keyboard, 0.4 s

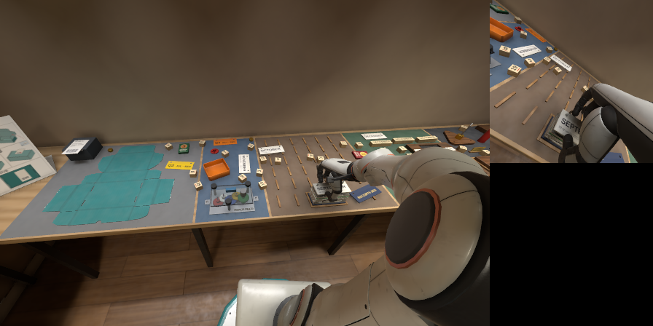R 326 598 466, 1 100 0, -7 0 100, 30, tips 23 32 157, 23 102 158, 9 64 89, -15 61 79, -31 59 72. Base. Camera 1433, 0 69 72, 100 0 0

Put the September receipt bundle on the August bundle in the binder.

> f8 w1 x15
